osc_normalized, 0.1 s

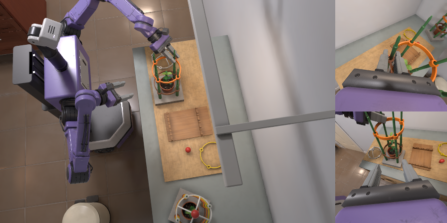R 359 -204 309, 73 36 -59, 44 -90 0, 60. L 599 -69 289, 57 -61 -55, -73 -69 0, 20. Base. Camera 498 -697 1477, 2 30 -95, 99 -14 -2

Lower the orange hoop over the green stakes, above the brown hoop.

[0.000, 0.000, 0.000, 0.000, 0.000, 0.000, -0.27, 0.000, -0.002, -0.083, 0.000, 0.000, 0.000, 0.99, 0.000, 0.000, 0.000]
